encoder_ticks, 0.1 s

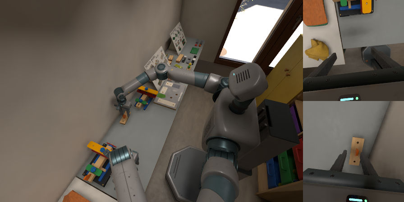R joints 89 9 -108 61 -82 73 136, 732 -50 71, 0 0 -100, 100 7 0, 50. L joints -20 121 22 128 113 -72 45, 430 394 298, 0 0 -100, 0 -100 0, 128. Torso joints 688. Base. Camera 273 511 1052, 24 -60 -76, -93 -36 0
3060,2156,815,2740,1118,2883,3598,50,1824,3421,2296,3502,3333,1226,2564,128,688,0,0,2048

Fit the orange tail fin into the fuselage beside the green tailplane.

3043,2151,810,2729,1109,2869,3596,50,1825,3421,2296,3503,3332,1226,2564,128,688,0,0,2048
